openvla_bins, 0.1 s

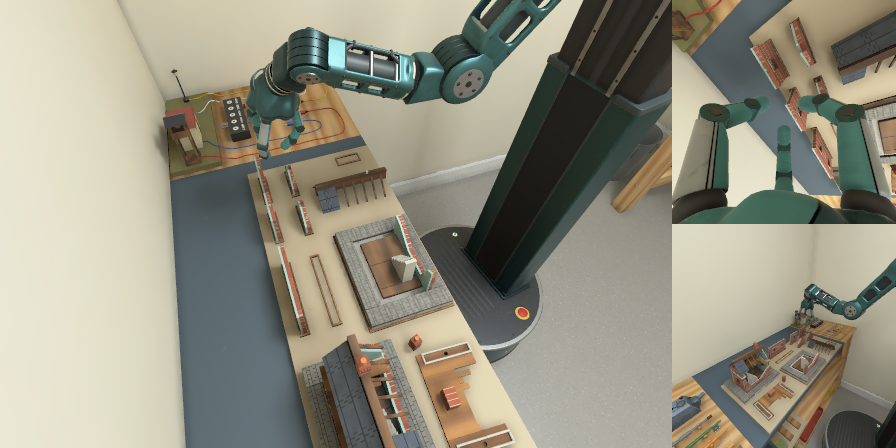R -136 -168 772, -19 58 79, 73 63 -29, 40, tips 0 -29 152, 25 14 152, -24 14 152. Base. Camera 705, -4 -60 -80

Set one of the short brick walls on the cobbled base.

117 124 132 131 131 125 70 128 128 128 128 128 128 128 128 128 128 128 128
